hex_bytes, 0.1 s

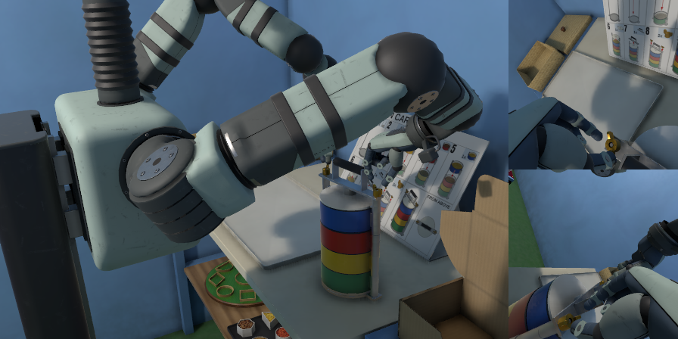R 212 383 902, -14 97 21, -77 -24 59, 8, tips 13 25 104, 13 54 105, 5 37 62, -8 34 56. L 127 383 1026, 13 97 -21, 22 -23 -95, 8, tips 12 -24 105, 13 -54 105, 6 -36 63, -8 -34 56. Base. Camera 654, -2 36 93, 100 6 0

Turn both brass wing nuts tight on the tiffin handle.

8027FC82680C80C6E9E608008008008008008008008008008008008007FA7FB82F80E7FF6F7E71800800800800800800800800800800800800800800800
